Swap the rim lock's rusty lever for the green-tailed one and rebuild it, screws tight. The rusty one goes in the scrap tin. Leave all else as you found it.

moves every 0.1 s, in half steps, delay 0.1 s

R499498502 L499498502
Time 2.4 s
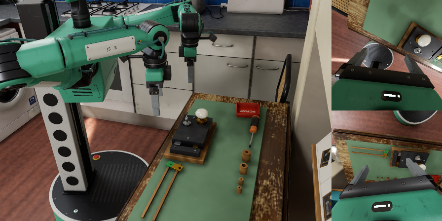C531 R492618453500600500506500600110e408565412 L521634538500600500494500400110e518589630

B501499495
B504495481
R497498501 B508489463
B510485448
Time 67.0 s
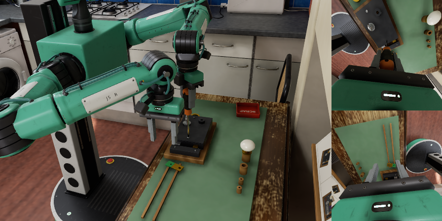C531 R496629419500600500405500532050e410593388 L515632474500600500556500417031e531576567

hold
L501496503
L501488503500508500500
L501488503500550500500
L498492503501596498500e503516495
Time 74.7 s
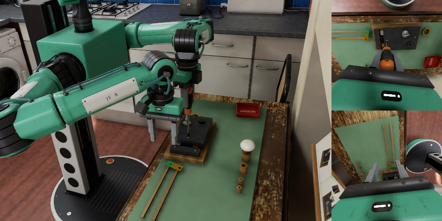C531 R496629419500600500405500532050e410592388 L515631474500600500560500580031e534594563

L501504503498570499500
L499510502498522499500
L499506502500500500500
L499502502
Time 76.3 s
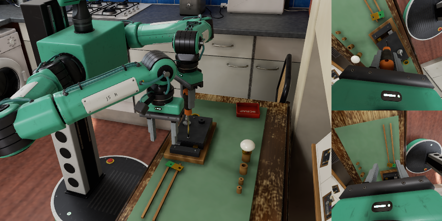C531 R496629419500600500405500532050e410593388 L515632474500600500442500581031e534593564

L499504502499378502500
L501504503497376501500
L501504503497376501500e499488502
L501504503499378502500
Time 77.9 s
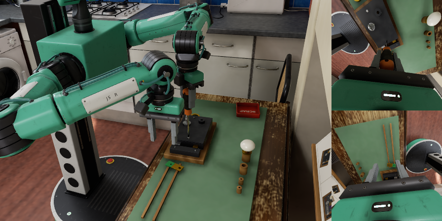C531 R496629419500600500405500532050e410593388 L515632474500600500555500417031e532581566

L499496502
L499486502
L500470504500502500500
L498462506500506500500
L501470510500526500500
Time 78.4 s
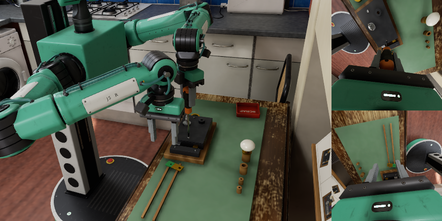C531 R496629419500600500405500532050e410593388 L515630474500600500555500416031e532579566

L503482514500552500500
L505492522498580499500e509508515
L505496527500600500500
L505498529501612498500
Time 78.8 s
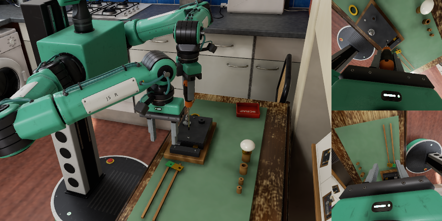C531 R496629419500600500405500532050e410593388 L516626477500600500522500402031e532579569

L505500529500616500500
L507500530500616500500e513522520
L507498530500614500500e510514521
L505498529501616498500
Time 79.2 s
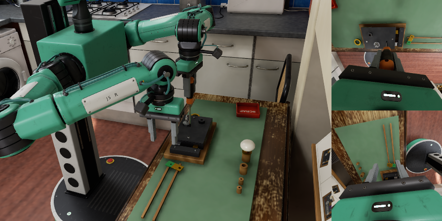C531 R496629419500600500405500532050e410593388 L517626482500600500442500418031e536584573

L505498529501616498500
L505498529500618500500
L505498529500616500500e508508524
L505498529500616500500e505488529
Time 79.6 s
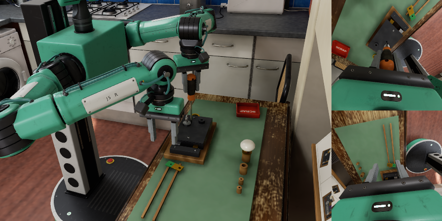C531 R496629419500600500405500532050e410593388 L519626489500600500400500501031e538589579

L504498531499616497500e505490527
L504498531498616499500e508512524
L504498531500618500500e506502525
L505498529501616498500e503490528
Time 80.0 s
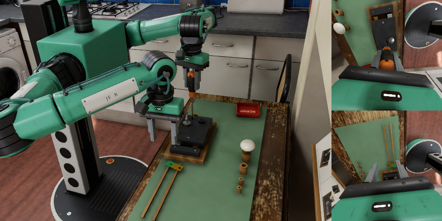C531 R496629419500600500405500532050e410593388 L520626494500600500427500569031e539588584

L505498529501616498500e505500527
L504498531500616500500e507516523
L506498532500616500500e503500528
L507498530500616500500e502494530
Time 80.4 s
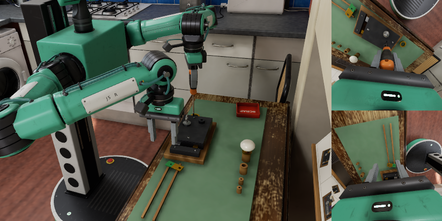C531 R496629419500600500405500532050e410593388 L521626500500600500505500600031e541588590

L505498529500614500500e505506527
L505500529500606500500e507520523
L505502527498594499500e506520520
L503504518500564500500e504516512
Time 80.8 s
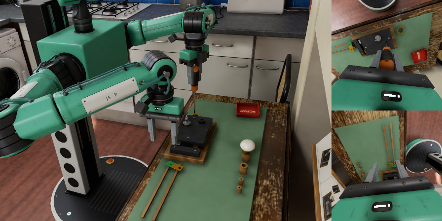C531 R496629419500600500405500532050e410593388 L523626506500600500576500564031e541589596

L501504510500536500500
L500502504
L500500504500504500500
hold
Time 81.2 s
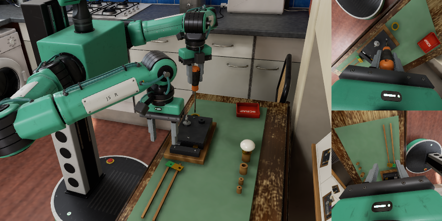C531 R496629419500600500405500532050e410593388 L524627508500600500593500537031e542591598

L499498502
L499500502
L496510502
L493520503
L495522504
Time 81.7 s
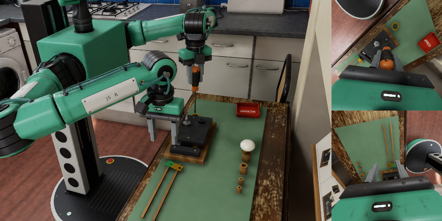C531 R496629419500600500405500532050e410593388 L523629508500600500593500536031e542593598

L498518503
L499516502498496499500
L499516502499486497500
L499512502500446500500
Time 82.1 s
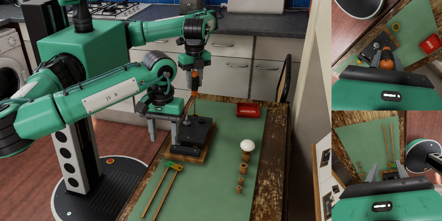C531 R496629419500600500405500532050e410593388 L523633508500600500592500539031e542594598

L499514502500406500500e499494502
L501514503499386502500e498488503
L501514503499380502500e498488503
L499512502500378500500
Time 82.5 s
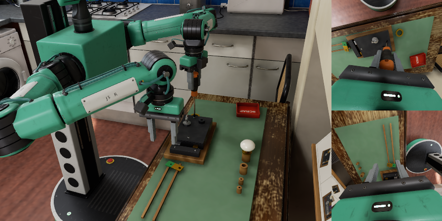C531 R496629419500600500405500532050e410593388 L523633508500600500558500582031e542592599

L499512502500378500500
L499510502500380500500
L501510503499388502500e498488503
L501510503499428502500e497488501
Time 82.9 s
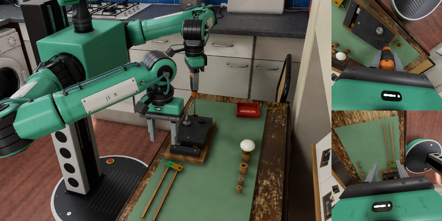C531 R496629419500600500405500532050e410593388 L523633508500600500473500596031e542589599

L499510502500470500500e500498500
hold
hold
L499500502
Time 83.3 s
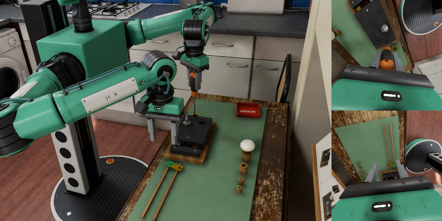C531 R496629419500600500405500532050e410593388 L523633508500600500444500583031e541587599

L499490502498510499500
L499488502498550499500
L498490503498594499500e502514497
L498498503501616498500e503518495
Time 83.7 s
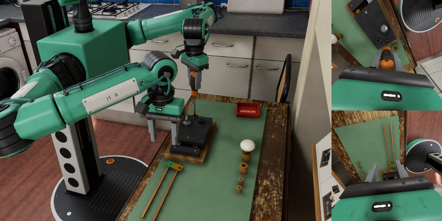C531 R496629419500600500405500532050e410593388 L523632508500600500457500590031e541587599

L498498503501620498500
L499498502500620500500
L500498504500622500500e503520495
L498498503500620500500
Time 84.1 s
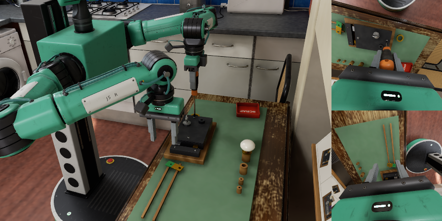C531 R496629419500600500405500532050e410593388 L523632508500600500542500591031e542592598

L498500503501612498500
L499506502500570500500
L499510502500512500500
L499510502500450500500e500494504
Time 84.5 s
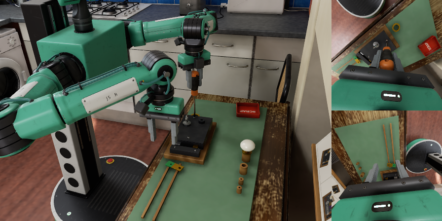C531 R496629419500600500405500532050e410593388 L523633508500600500592500539031e543596598

L499506502498404499500e498486503
L499508502500382500500
L501508503500378500500e498486503
L501506503499378502500e498484503
